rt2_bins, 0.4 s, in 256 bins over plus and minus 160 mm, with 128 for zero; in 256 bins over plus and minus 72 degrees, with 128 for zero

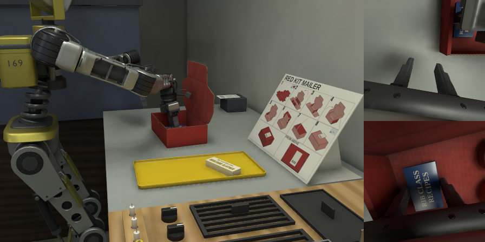R 508 60 22, 18 1 -98, 1 -100 -1, 60. L 401 176 114, 23 -4 -97, -21 -98 0, 42. Base. Camera 106 -1294 465, 29 91 -28, 95 -31 -1

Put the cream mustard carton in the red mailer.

0 128 128 133 128 128 128 97 128 128 128 128 128 128 158 128 128 128
